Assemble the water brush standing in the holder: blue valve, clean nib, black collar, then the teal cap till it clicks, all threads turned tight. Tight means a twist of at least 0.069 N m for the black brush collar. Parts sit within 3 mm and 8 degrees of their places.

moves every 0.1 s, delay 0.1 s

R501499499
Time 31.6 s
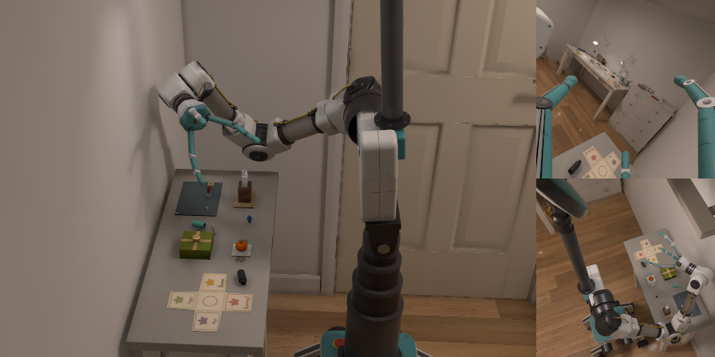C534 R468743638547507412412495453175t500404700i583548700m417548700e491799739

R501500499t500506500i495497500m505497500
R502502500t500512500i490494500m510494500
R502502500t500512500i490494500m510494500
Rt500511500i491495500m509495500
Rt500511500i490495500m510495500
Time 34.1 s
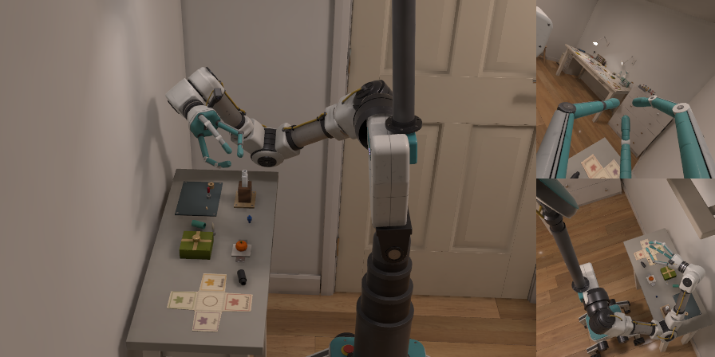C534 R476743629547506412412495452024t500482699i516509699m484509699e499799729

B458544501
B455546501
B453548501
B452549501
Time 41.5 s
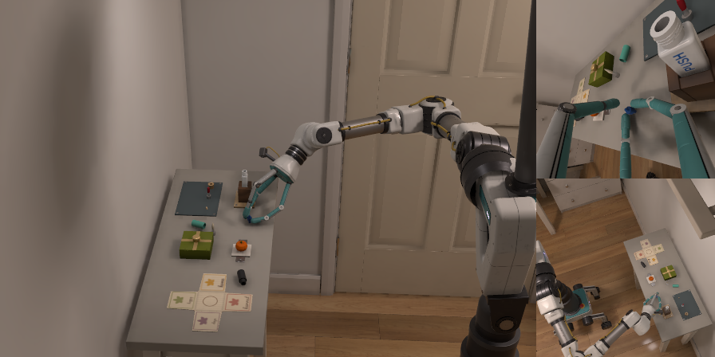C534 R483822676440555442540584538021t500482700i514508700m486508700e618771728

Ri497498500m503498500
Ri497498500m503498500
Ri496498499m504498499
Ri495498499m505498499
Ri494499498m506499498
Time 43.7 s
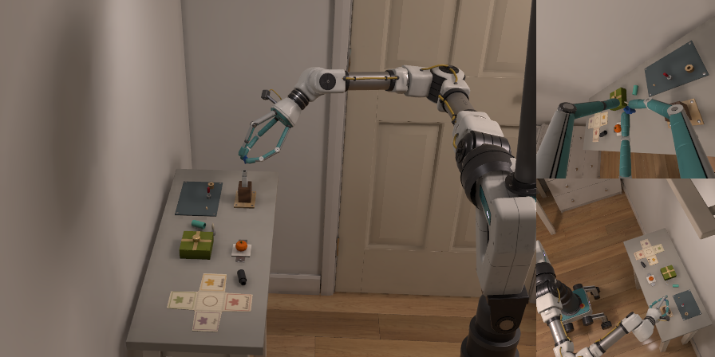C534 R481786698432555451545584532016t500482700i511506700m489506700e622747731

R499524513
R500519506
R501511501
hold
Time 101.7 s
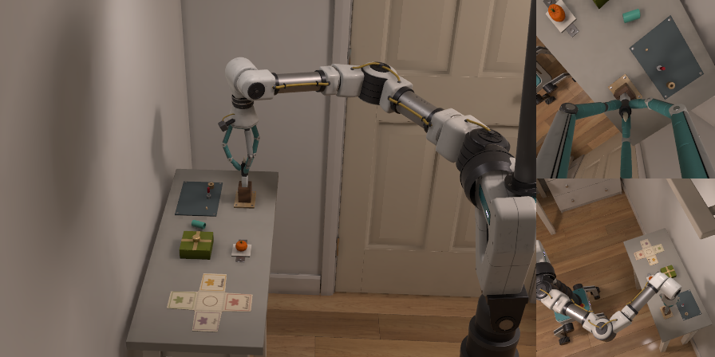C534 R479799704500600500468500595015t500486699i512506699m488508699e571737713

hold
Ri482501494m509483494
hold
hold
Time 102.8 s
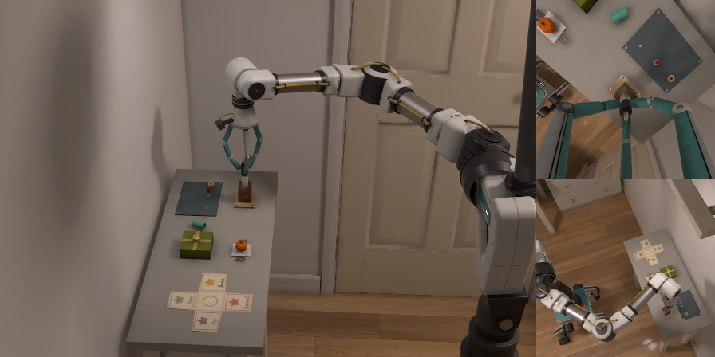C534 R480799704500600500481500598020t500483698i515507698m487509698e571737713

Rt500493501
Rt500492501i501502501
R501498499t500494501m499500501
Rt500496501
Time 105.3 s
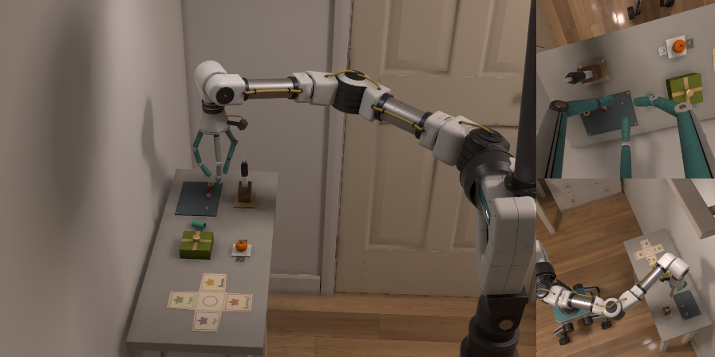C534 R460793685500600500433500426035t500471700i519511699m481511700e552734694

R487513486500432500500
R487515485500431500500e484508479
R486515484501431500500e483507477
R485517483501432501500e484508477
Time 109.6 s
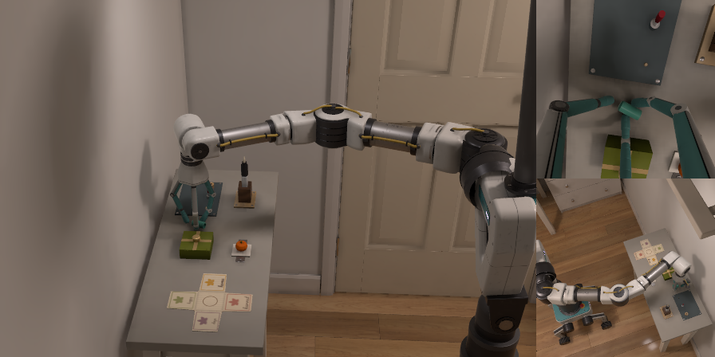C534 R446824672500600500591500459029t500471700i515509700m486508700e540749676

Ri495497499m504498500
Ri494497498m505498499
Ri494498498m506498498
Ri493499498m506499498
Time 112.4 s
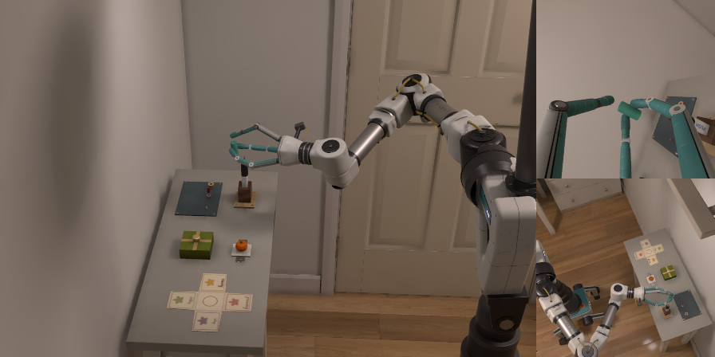C534 R474777697411515543513599493027t500471700i513508700m486508700e603753728

R516513511
R508512504
R503507501
hold
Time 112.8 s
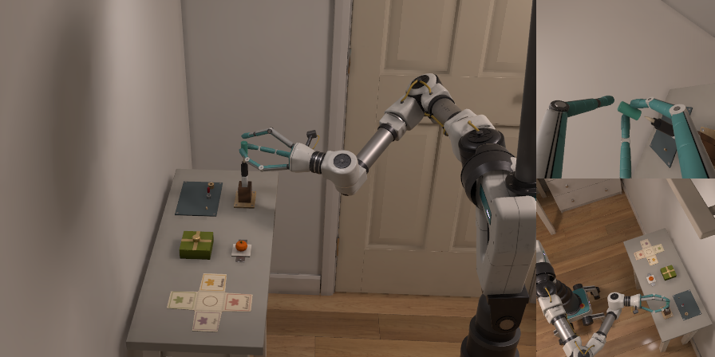C534 R481781703409501542501600499027t500471700i513508700m486508700e610754730

R501500499
hold
hold
hold
R501498499
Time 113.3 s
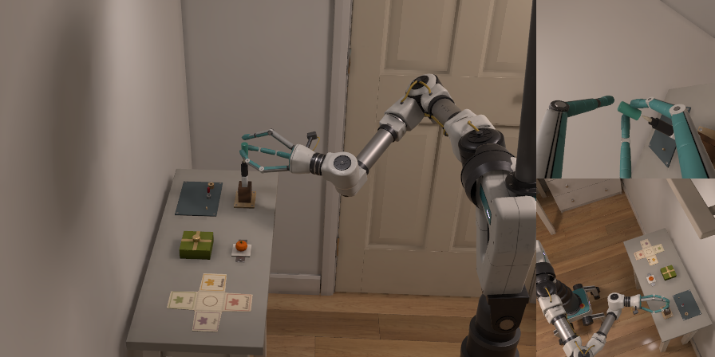C534 R481781703409501542501600499027t500471700i513508700m486508700e610755730

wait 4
R500498499
hold
hold
hold
R500499499500500501500
R500500500500500502500
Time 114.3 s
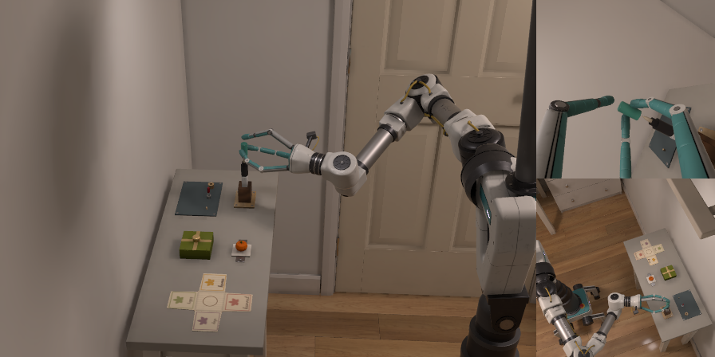C534 R481781703409501542501600499027t500471700i513508700m486508700e610755730

R500502500
R501504499
R501506499
R501509498
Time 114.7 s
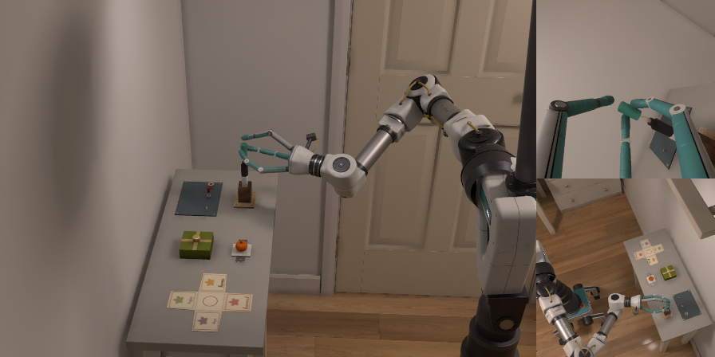C534 R481782703409500543499600499027t500471700i513508700m486508700e610755729

R501510499
R501511499
R501510499
R501509499
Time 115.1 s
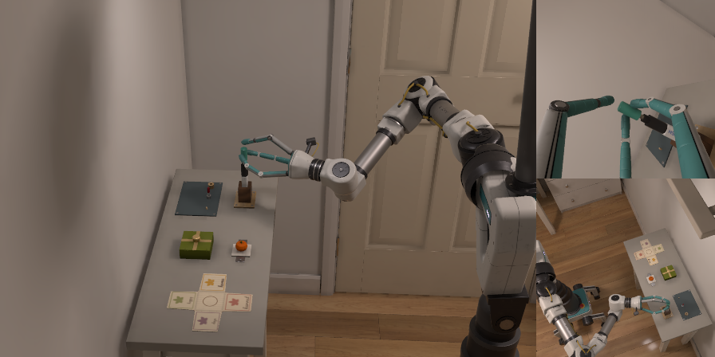C534 R481786703409500543499600499027t500471700i513508700m486508700e609756729

hold
hold
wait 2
R501500498
R501502498
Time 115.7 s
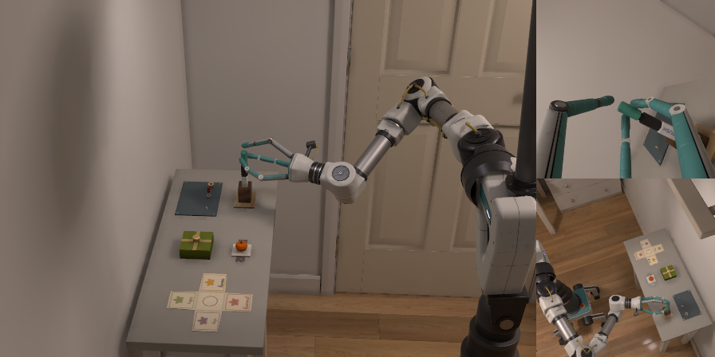C534 R481788703409500542499600499027t500471700i513508700m486508700e608757729

R501503499
R501504499
hold
hold
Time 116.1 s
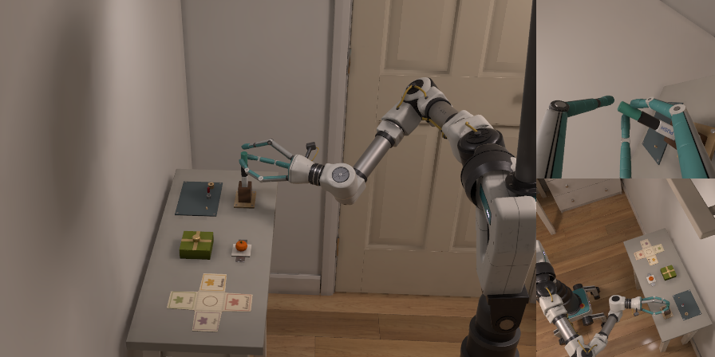C534 R481790703409500543499600499027t500471700i513508700m486508700e608757729

hold
hold
hold
R501500498
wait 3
Ri503502500m497502500
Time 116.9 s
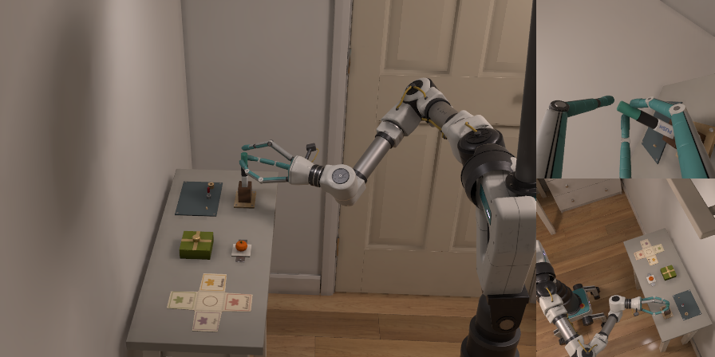C534 R481790703409500543499600499027t500471700i513507700m486507700e607757729

hold
R501499499
Ri503502500m497502500
hold
hold
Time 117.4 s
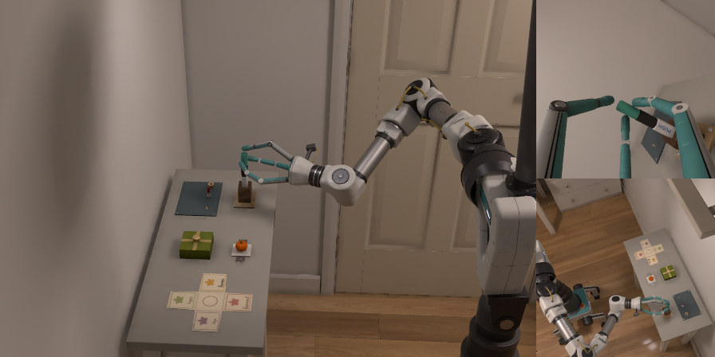C534 R481791703409500542499600499032t500471700i517509700m483510700e607757729

Ri501501500
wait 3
R507493496498500495500t500503500i496498500m504498500
R513488493495500489500t500505500i495497500m506497500
R514482493491500481500t500505500i495497500
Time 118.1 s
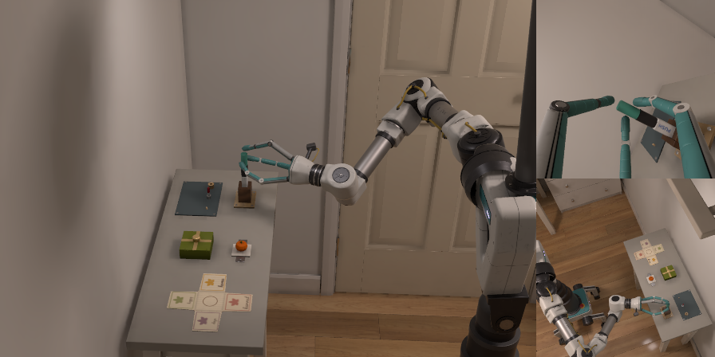C534 R481790703410503543502600497031t500473700i517510700m483510700e608757729

R511479495488500475500t500505500i495497500m506497500
R505478496486500470500t500505500i495497500m506497500
R501479497485500469500t500505500i495497500m506497500
R499480497485500468500t500505500i495497500m506497500
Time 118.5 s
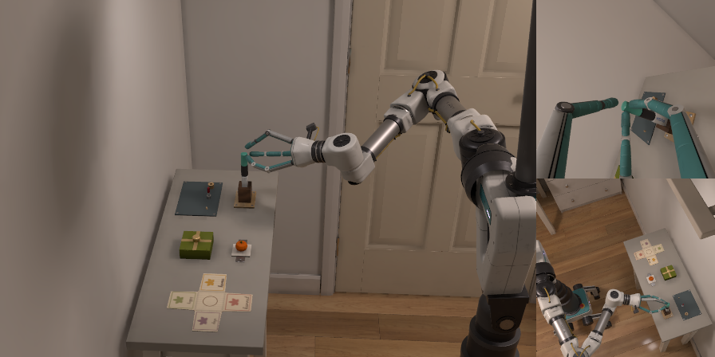C534 R484786702415533541529594484016t500480700i510506700m491506700e614752730

R497482499485500468500t500505500i495497500m505496500e480481498
R496482499485499467500t500505500i495497500m505497500
R495483500485499467500t500505500i495497499m503498499
R494483500484499467500t500505500i496498499
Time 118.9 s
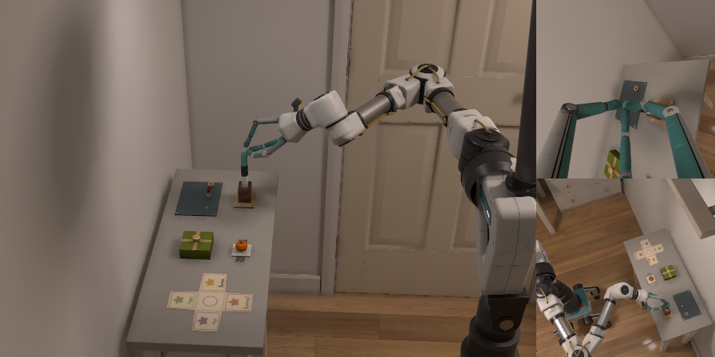C534 R484782702433567532560574470004t500486700i506503701m495502701e609746730

R492484500484500467500t500505500
R490485501484500468500t500505500
R488487502485500468500t500505500
R486492504485500468500t500506500
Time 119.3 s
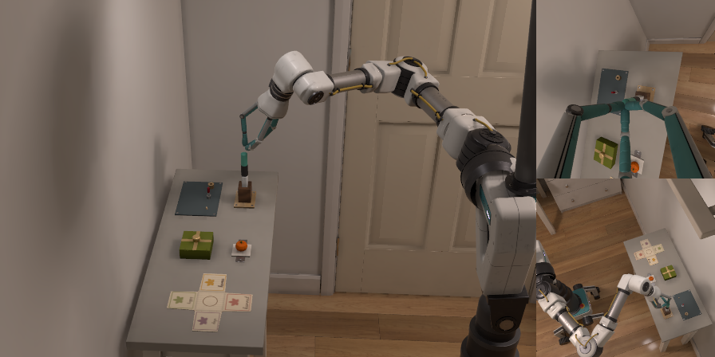C534 R483779703463591518582541460000t500492700i505502700m495502700e593738725

R484498505485500469500t500504499i494497498m506497498
R487506503488500476500t500505498i491495497m509495497e448487467
R492510502492500484500e465494476
R498508501496500491500t500505498e482496486
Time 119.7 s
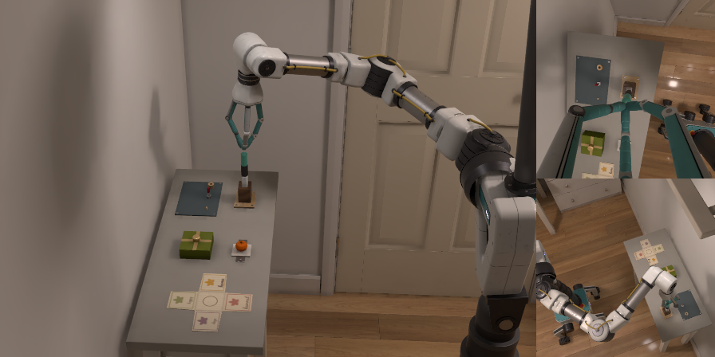C534 R480780703495600502590505456000t500494700i505502701m495502700e574732714

Re491499493
hold
hold
Ri493496497m508496497
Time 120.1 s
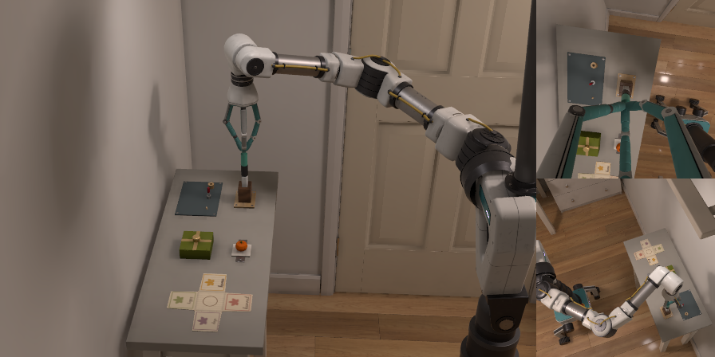C534 R479782703500600500590499456000t500494700i505502701m495502701e569731711

Rm507496497
R501500499t500505498
R501502499
R501505499
R502506499
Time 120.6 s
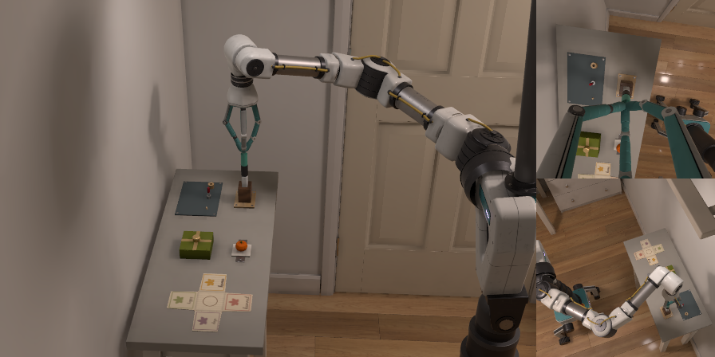C534 R479783703500600500590500456000t500494700i505502701m495502700e569731711

R502506499
R502506499
R501508500
R501510500i494496497
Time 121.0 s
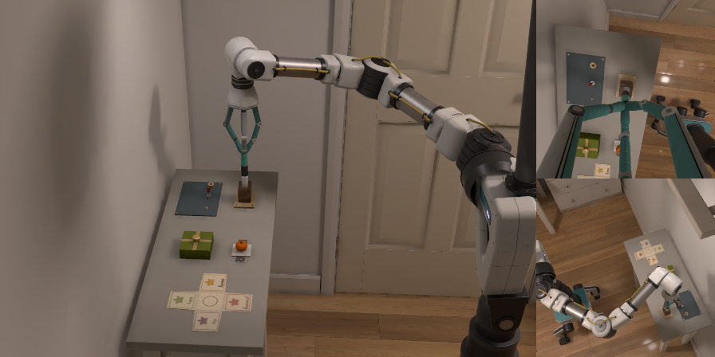C534 R480784703500600500590500456000t500493700i504502700m495502700e570732711

R501512500m507497497
R501513500i493496498
R500514501t500508497i489494496m511494496
R500515501
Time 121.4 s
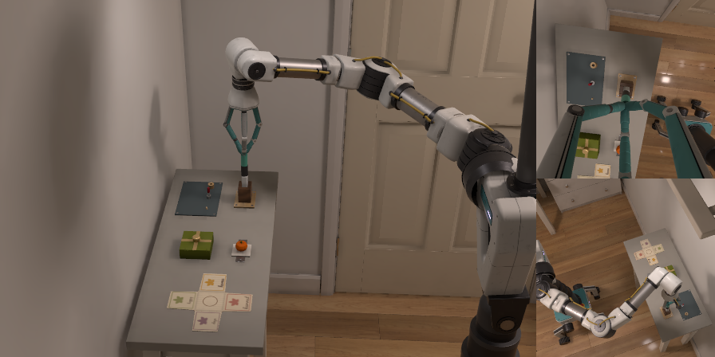C534 R480784703499600500590501456000t500493700i505502699m495501699e570732711

hold
hold
R501500502499500500500i489495497m511495497
R503487503497500502500t500498499i498500499m502501499
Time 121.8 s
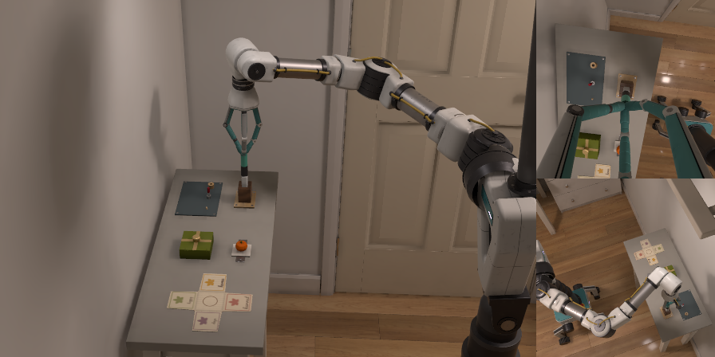C534 R480785703499600500590501456000t500493699i505501699m495501699e569732711

R507476508490500508500t500480500i517511501m483511501
R513468512482500515500t500471500i530518500m470518500
R519468516476500521500t500471501i529517501m471517501
R521475519474500522500t500484500i517510500m483510500
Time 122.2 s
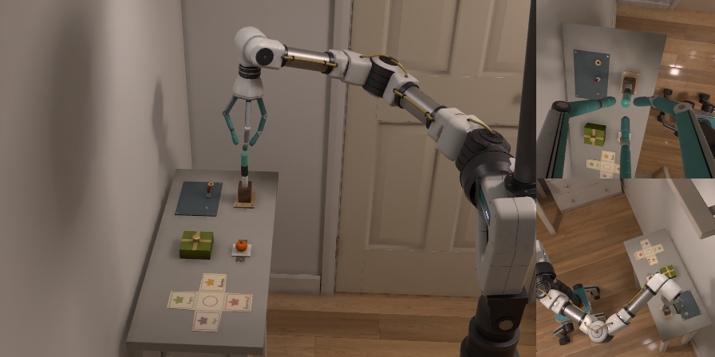C534 R480780705493599491590503456033t500475699i519511700m481511700e575733715

R520481520473500523500
R520483521473500522500
R520483521475500522500
R520484521478500519500
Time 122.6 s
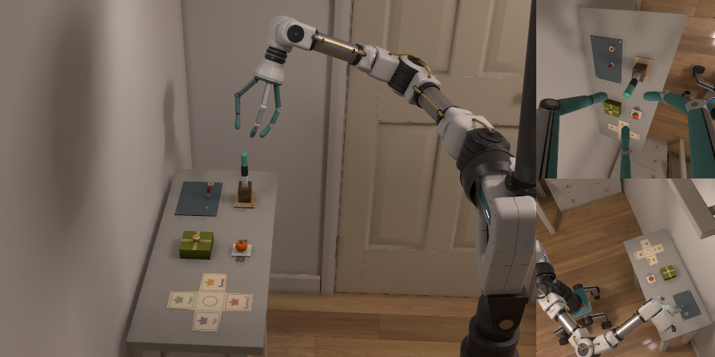C534 R485771710466585459588513454070t500459699i536520700m464520700e595738726

R514488515485501513500
R508493507
hold
hold
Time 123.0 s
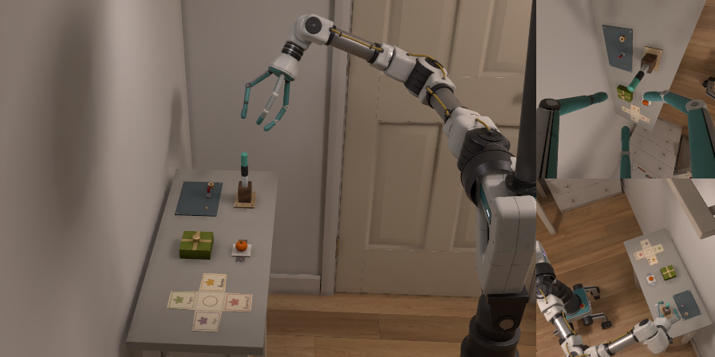C534 R489767715454571446585517450070t500459699i536520700m464520700e607741729

hold
hold
hold
hold
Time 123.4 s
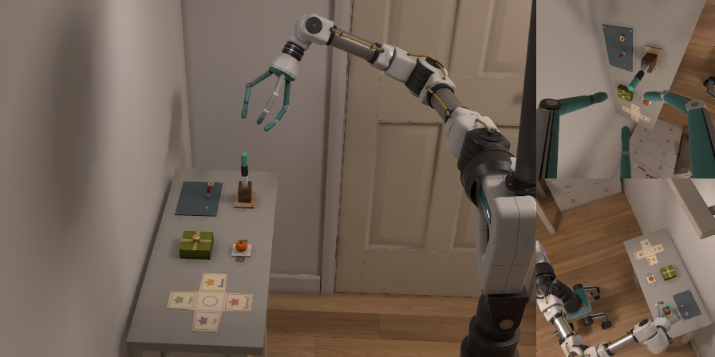C534 R489767715454571446585517450070t500459699i536520700m464520700e608741729

hold
hold
hold
hold
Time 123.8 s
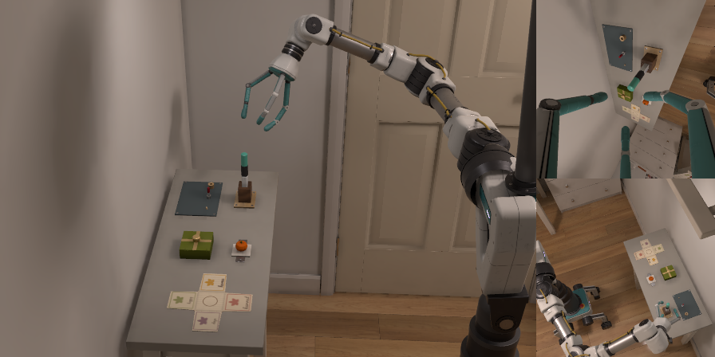C534 R489767714454571446585517450070t500459699i536520700m464520700e608741729

done
